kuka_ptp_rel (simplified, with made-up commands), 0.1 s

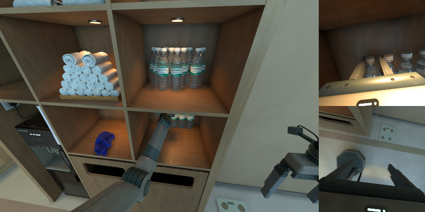R joints -21 114 20 138 -77 72 -125, 383 -385 1073, 0 0 -100, 0 -100 0, 128. L joints 48 -14 -8 57 -49 -20 43, 979 31 1081, 100 -2 3, -2 -100 0, 46. Torso joints 756. Base. Head 6 29. Camera 146 6 1508, 87 9 -48, 10 -99 0

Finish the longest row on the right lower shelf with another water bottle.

L: PTP_REL {A1 -1.13, A2 0.32, A3 -1.07, A4 2.29, A5 1.70, A6 -1.23, A7 -1.26}
